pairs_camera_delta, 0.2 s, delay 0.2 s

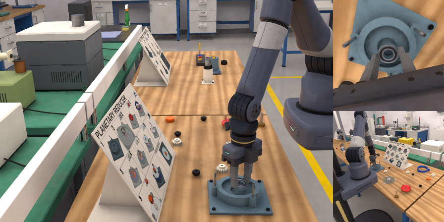R 211 198 1124, 2 93 37, 81 -23 53, 41. Base. Camera 655, -3 -93 -36

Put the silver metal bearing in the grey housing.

position x=-4 y=+4 z=+7 rotation rx=+4.4 ry=-1.3 rz=+2.9 grip=-10 | base forward=+0 left=+0 turn_left=+0.0
